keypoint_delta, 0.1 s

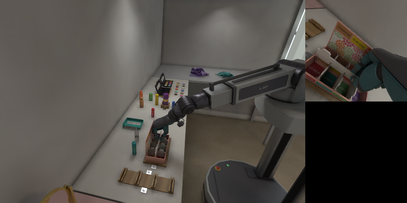R 49 547 650, -1 100 -3, -98 -1 20, 0, tips 15 41 122, 23 55 121, 6 55 122, -8 28 64, -17 31 56. Base. Camera 1391, 1 46 89, 100 -2 0

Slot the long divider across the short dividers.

R501500499504501500495501501t501511496i499496499m500495498r500500499l500500501 B500500500
